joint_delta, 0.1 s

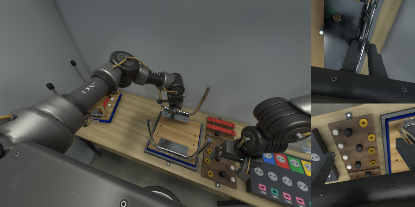R joints 108 23 -126 140 -59 -10 -162, 351 -200 228, 0 0 -100, 0 100 0, 110. L joints 84 4 -116 72 -56 -17 -111, 628 71 115, 35 0 -94, 94 0 35, 18. Torso joints 821. Base. Camera 124 25 753, 61 21 -76, 32 -95 0

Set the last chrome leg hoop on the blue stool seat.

R500499500500500500502500 L497473509512484485531482 B500500500
